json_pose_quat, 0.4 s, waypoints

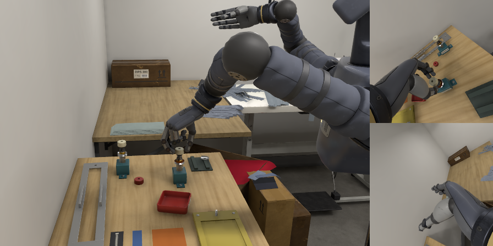R 462 -293 462, 91 37 -17, 37 -93 -4, 96, tips 15 -12 123, 21 106 124, 4 106 125, -13 107 122, -28 104 102. L 534 50 107, 0 0 -100, -94 -33 0, 28, tips 14 -25 124, 24 -68 126, 6 -68 125, -10 -40 61, -22 -40 55. Base. Camera 345 1055 545, 16 -93 -33, -98 -17 1
{"right": {"position": [0.462, -0.293, 0.462], "rotation": [0.137, -0.754, -0.129, -0.629], "gripper": 0.096, "thumb": [0.015, -0.012, 0.123], "index": [0.021, 0.106, 0.124], "middle": [0.004, 0.106, 0.125], "ring": [-0.013, 0.107, 0.122], "little": [-0.028, 0.104, 0.102]}, "left": {"position": [0.534, 0.050, 0.107], "rotation": [0.000, -0.816, 0.578, 0.002], "gripper": 0.028, "thumb": [0.014, -0.025, 0.124], "index": [0.024, -0.068, 0.126], "middle": [0.006, -0.068, 0.125], "ring": [-0.010, -0.040, 0.061], "little": [-0.022, -0.040, 0.055]}, "base": [0.000, 0.000, 0.000]}

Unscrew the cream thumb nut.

{"right": {"position": [0.462, -0.292, 0.461]}, "left": {"position": [0.533, 0.052, 0.106], "rotation": [-0.001, -0.520, 0.854, 0.004], "gripper": 0.029, "index": [0.024, -0.069, 0.126], "ring": [-0.010, -0.040, 0.065], "little": [-0.022, -0.040, 0.058]}}
